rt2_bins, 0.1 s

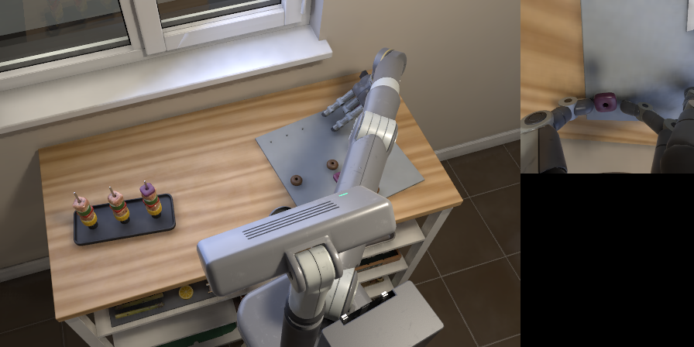R 636 -551 854, 24 5 -97, -2 100 5, 41, tips 0 -34 158, 30 124 157, 0 31 160, -30 125 157. Base. Camera -228 314 2266, 48 -26 -84, -48 -88 0

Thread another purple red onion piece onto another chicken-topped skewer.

0 128 128 128 128 128 128 201 128 130 128 128 128 128 128 127 128 128 128 128 128 128 128
